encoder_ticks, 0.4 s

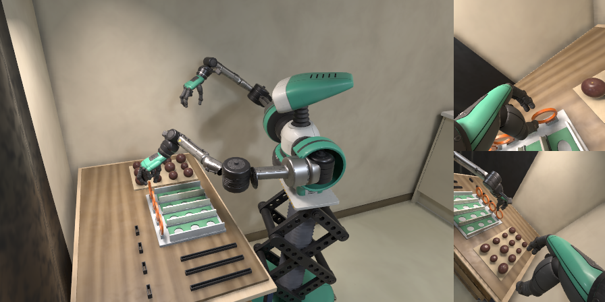R joints -46 99 87 96 109 -84 -11, 468 -382 1192, 4 3 -100, 86 50 5, 68, tips 15 6 125, 24 89 126, 6 89 125, -10 40 65, -21 39 59. L joints 94 8 -83 65 45 -83 76, 657 -10 980, 6 1 -100, -95 -30 -6, 24, tips 15 -25 125, 23 -64 126, 7 -65 125, -10 -41 59, -22 -41 54. Torso joints 242. Base. Camera 501 1096 1681, -13 -88 -45, -99 12 4
1524,3173,3038,3135,3283,1097,1925,68,15,6,125,24,89,126,6,89,125,-10,40,65,-21,39,59,3115,2136,1105,2792,2562,1100,2911,24,15,-25,125,23,-64,126,7,-65,125,-10,-41,59,-22,-41,54,242,0,0,2048

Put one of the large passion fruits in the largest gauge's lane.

1491,3278,2956,2986,3419,1163,1680,70,15,4,124,24,90,126,6,89,125,-10,40,66,-21,39,59,3106,2405,1115,3103,2599,1124,2855,72,15,-3,125,24,-90,126,7,-90,125,-10,-40,65,-21,-39,58,242,0,0,2048
